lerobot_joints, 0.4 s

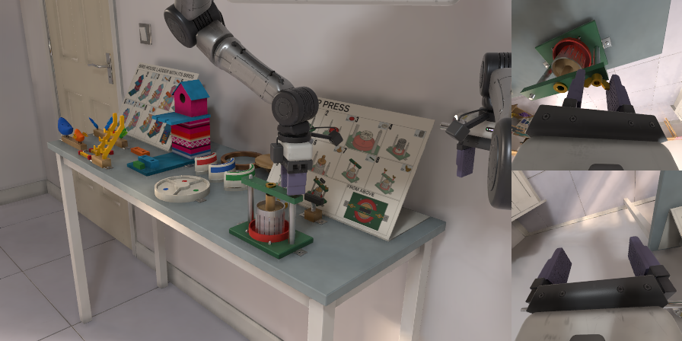R joints -38 2 0 142 0 -104 34, 157 -249 248, -1 -4 -100, 54 84 -4, 94. L joints 57 30 -128 118 34 -65 -126, 222 127 155, 0 0 -100, -85 -53 0, 37. Torso joints 730. Base. Camera -732 -133 549, 88 32 -34, 34 -94 0
{"right_j1.pos": -37.7, "right_j2.pos": 2.5, "right_j3.pos": 0.1, "right_j4.pos": 141.6, "right_j5.pos": -0.3, "right_j6.pos": -104.5, "right_j7.pos": 34.0, "right_grip.pos": 100, "left_j1.pos": 57.0, "left_j2.pos": 29.6, "left_j3.pos": -127.5, "left_j4.pos": 117.7, "left_j5.pos": 33.7, "left_j6.pos": -65.0, "left_j7.pos": -125.8, "left_grip.pos": 39, "t1.pos": 730.4, "forward.pos": 0.0, "left.pos": 0.0, "turn_left.pos": 0.0}

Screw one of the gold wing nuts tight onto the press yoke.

{"right_j1.pos": -37.7, "right_j2.pos": 2.4, "right_j3.pos": 0.1, "right_j4.pos": 141.5, "right_j5.pos": -0.3, "right_j6.pos": -104.5, "right_j7.pos": 34.0, "right_grip.pos": 100, "left_j1.pos": 57.0, "left_j2.pos": 29.8, "left_j3.pos": -127.5, "left_j4.pos": 117.8, "left_j5.pos": 33.5, "left_j6.pos": -65.0, "left_j7.pos": -125.6, "left_grip.pos": 55, "t1.pos": 730.4, "forward.pos": 0.0, "left.pos": 0.0, "turn_left.pos": 0.0}
